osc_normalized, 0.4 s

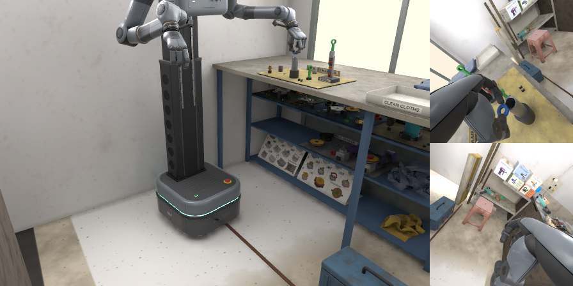R 379 -326 1017, -1 0 -100, 93 -37 -1, 22, tips 17 19 107, 26 73 109, 6 44 75, -13 40 66. L 305 472 984, 1 0 -100, -99 15 -1, 10, tips 16 -27 108, 25 -62 110, 6 -45 64, -14 -43 57. Base. Camera 1403 -1010 1242, -71 58 -40, 64 77 -2

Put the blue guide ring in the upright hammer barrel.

[0.000, 0.000, 0.000, 0.000, 0.000, 0.000, 0.53, 0.000, 0.000, 0.000, 0.000, 0.000, 0.000, 0.000, 0.000, 0.000, 0.000, 0.000, 0.000, 0.095, -0.083, -0.066, 0.004, 0.006, -0.067, 1.00, 0.000, 0.000, 0.000, 0.000, 0.000, 0.000, 0.000, 0.000, 0.000, 0.000, 0.000, 0.000, 0.000, 0.000, 0.000]
